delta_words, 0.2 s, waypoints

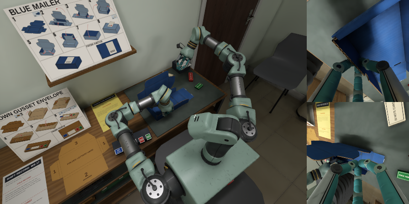R 136 642 827, -46 85 -24, 86 50 11, 1, tips 0 -7 147, 8 5 147, -8 5 147. L 39 810 572, 10 98 16, -56 -8 83, 0, tips 0 10 146, 4 -2 146, -5 -2 146. Base. Camera 862, -5 77 64, 100 6 0

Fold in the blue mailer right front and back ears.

R right 21 down 42 away 18 tipaway 8 ccw 18 tipleft 10 close 1t500504499i495497499m505497498 L down 5 tipaway 0 open 44t500470478i464521462m534519464 B500500500
